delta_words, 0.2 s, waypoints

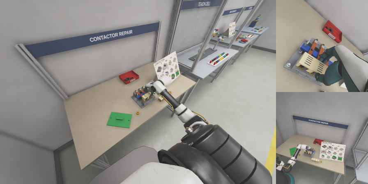R 95 587 547, 1 100 1, -59 0 80, 33, tips 15 22 124, 24 70 126, 7 71 125, -10 43 56, -22 42 51. Base. Head -32 46. Camera 709, 0 72 69, 100 0 0

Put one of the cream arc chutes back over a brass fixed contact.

R down 5 away 1 tipaway 0 close 15t503522494i498488497m499491497r500500500l500500500 B500500500
